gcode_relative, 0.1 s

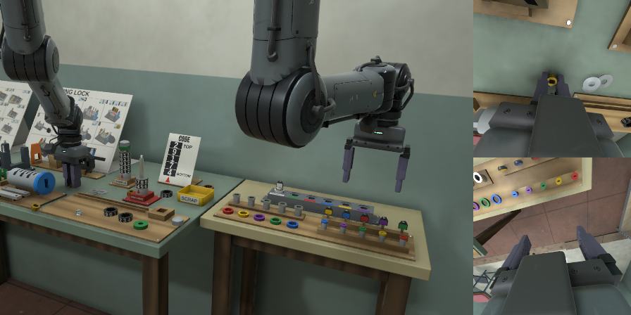R 394 -345 993, 0 0 -100, 0 -100 0, 94. L 384 530 816, 0 0 -100, 1 -100 0, 19. Base. Camera -416 -399 1244, 87 40 -27, 43 -90 5

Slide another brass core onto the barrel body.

T2 G91 G1 X0.6 Y-4.2 Z13.0 A0.0 B0.0 C0.0 S0.0
